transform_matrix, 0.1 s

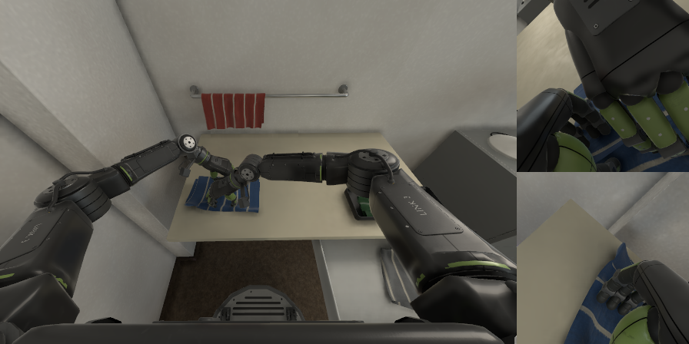R 435 131 797, 4 4 -100, 0 100 4, 50, tips 15 13 125, 21 78 125, 4 78 125, -12 79 122, -28 80 109. L 531 136 796, -1 -3 -100, -2 100 -3, 30, tips 15 -30 124, 21 -72 125, 4 -77 125, -12 -69 122, -28 -71 109. Base. Head 0 49. Camera 101 1 1359, 66 0 -75, 0 -100 0
right matrix: -0.999 -0.001 0.041 0.435 0.000 0.999 0.036 0.131 -0.041 0.036 -0.998 0.797; gripper: 0.050; thumb: 0.015 0.013 0.125; index: 0.021 0.078 0.125; middle: 0.004 0.078 0.125; ring: -0.012 0.079 0.122; little: -0.028 0.080 0.109
left matrix: -1.000 -0.018 -0.010 0.531 -0.018 1.000 -0.026 0.136 0.010 -0.026 -1.000 0.796; gripper: 0.030; thumb: 0.015 -0.030 0.124; index: 0.021 -0.072 0.125; middle: 0.004 -0.077 0.125; ring: -0.012 -0.069 0.122; little: -0.028 -0.071 0.109
base: 0.000 0.000 0.000
head: -0.002 0.850

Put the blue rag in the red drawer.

right matrix: -0.999 -0.001 0.040 0.435 0.000 0.999 0.035 0.132 -0.040 0.035 -0.999 0.793; gripper: 0.051; thumb: 0.016 0.012 0.125; ring: -0.012 0.078 0.122
left matrix: -1.000 -0.018 -0.011 0.531 -0.018 1.000 -0.025 0.138 0.012 -0.025 -1.000 0.794; gripper: 0.017; thumb: 0.016 -0.043 0.121; index: 0.021 -0.064 0.124; middle: 0.004 -0.072 0.124; little: -0.028 -0.072 0.109
